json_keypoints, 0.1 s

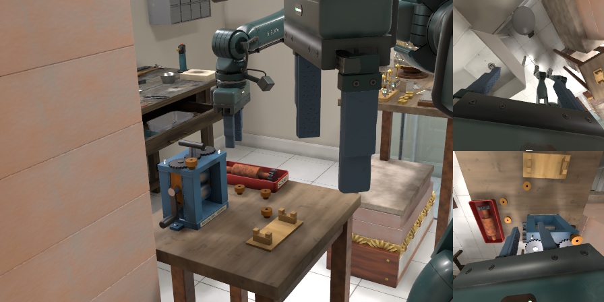R 443 -338 177, 0 0 -100, 45 89 0, 38. L 455 382 414, 0 0 -100, 0 -100 0, 110. Base. Camera 577 769 561, -10 -93 -35, -99 12 -4
{"right": {"points": [442.2, -337.7, 296.7, 429.6, -363.6, 176.6, 456.0, -311.5, 176.8]}, "left": {"points": [454.6, 382.1, 534.3, 454.6, 317.1, 414.3, 454.5, 447.1, 414.2]}, "base": [0.0, 0.0, 0.000]}

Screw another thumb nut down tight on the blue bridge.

{"right": {"points": [414.3, -355.2, 262.1, 413.7, -384.4, 142.1, 416.1, -326.1, 142.1]}, "left": {"points": [454.7, 382.0, 534.2, 454.8, 317.0, 414.2, 454.7, 447.0, 414.3]}}
